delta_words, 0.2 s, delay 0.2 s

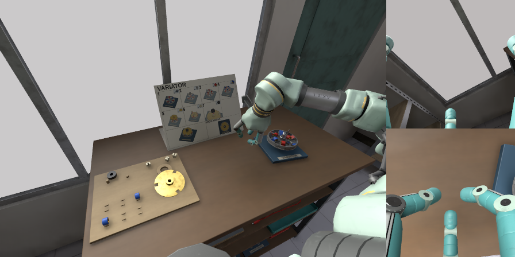R 211 407 511, -3 94 34, 98 9 -16, 29, tips 0 -22 146, 20 11 146, -19 11 146. L -525 134 44, -31 7 95, 95 5 31, 142, tips 0 82 147, 71 -41 147, -71 -41 147. Base. Head -30 36. Camera 546, 0 59 81, 100 0 0

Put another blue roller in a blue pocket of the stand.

R left 86 down 4 near 39 tipaway 2 cw 12 tipleft 6 open 1t500501500i500500500m500500500 L right 0 tipaway 0 B500500500 E500500
